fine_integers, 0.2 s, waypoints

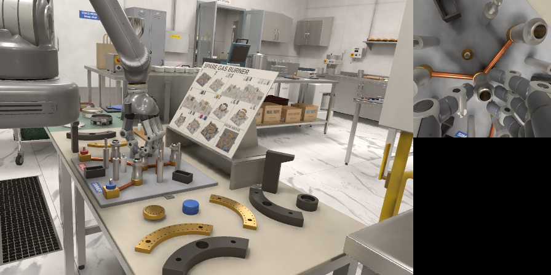R 387 205 84, 7 -9 -99, 62 -78 11, 30, tips 0 -24 176, 30 19 177, 0 29 179, -30 19 177. Base. Camera 66 -740 405, 49 83 -27, 87 -49 8
38655,20506,8398,28629,10060,625,2974,0,-2443,17570,3034,1888,17675,0,2861,17874,-3034,1930,17675,0,0,0

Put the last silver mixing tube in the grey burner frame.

38667,20506,8219,28621,10063,615,2868,0,-2543,17570,3034,2088,17675,0,2961,17874,-3034,2130,17675,1,2,0
